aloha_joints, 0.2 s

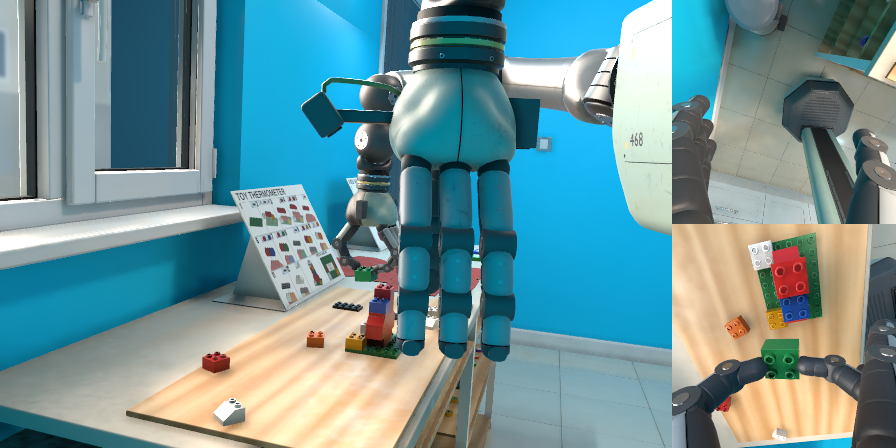R joints 114 70 -121 115 -78 3 -25, 443 -391 157, 1 0 -100, -93 37 -1, 25, tips 0 -24 130, 23 84 143, 0 18 131, -23 78 145. L joints 139 58 -125 133 -80 22 -111, 395 290 279, 0 0 -100, 0 -100 0, 126, tips 0 76 145, 23 -74 147, 0 -74 147, -23 -74 147. Torso joints 745. Base. Camera 444 691 373, 6 -99 -12, -100 -6 5
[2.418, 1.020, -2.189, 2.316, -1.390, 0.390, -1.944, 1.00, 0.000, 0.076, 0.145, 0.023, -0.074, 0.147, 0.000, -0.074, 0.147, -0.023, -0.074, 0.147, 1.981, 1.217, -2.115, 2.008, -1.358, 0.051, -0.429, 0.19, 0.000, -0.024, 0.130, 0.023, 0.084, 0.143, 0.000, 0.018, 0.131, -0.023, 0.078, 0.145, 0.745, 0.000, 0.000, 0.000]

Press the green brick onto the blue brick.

[2.415, 1.019, -2.190, 2.312, -1.390, 0.388, -1.946, 1.00, 0.000, 0.076, 0.145, 0.023, -0.074, 0.147, 0.000, -0.074, 0.147, -0.023, -0.074, 0.147, 1.981, 1.304, -2.132, 2.035, -1.368, 0.017, -0.592, 0.08, 0.000, -0.003, 0.117, 0.023, 0.090, 0.140, 0.000, -0.010, 0.109, -0.023, 0.078, 0.145, 0.745, 0.000, 0.000, 0.000]
